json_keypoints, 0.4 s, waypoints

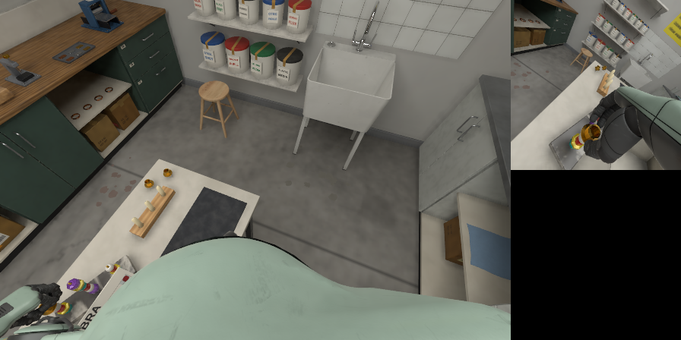R 349 577 144, -1 0 -100, 73 -68 -1, 36, tips 19 28 149, 31 83 150, 8 83 150, -13 48 78. Base. Camera 97 -22 953, 53 -18 -83, -32 -95 0
{"arm": {"points": [349.6, 576.6, 263.9, 328.4, 596.1, 144.1, 369.5, 557.7, 143.8], "thumb": [19.3, 28.0, 148.7], "index": [31.0, 83.3, 150.0], "middle": [8.4, 83.3, 149.7], "ring": [-13.4, 48.4, 78.0]}, "base": [0.0, 0.0, 0.000]}

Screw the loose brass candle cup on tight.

{"arm": {"points": [349.8, 577.0, 263.1, 324.5, 590.6, 143.3, 373.5, 563.0, 143.0], "thumb": [19.2, 28.2, 148.8], "index": [30.9, 83.0, 150.1], "middle": [8.4, 83.4, 149.7], "ring": [-13.4, 48.5, 79.3]}, "base": [0.3, 0.0, 0.000]}
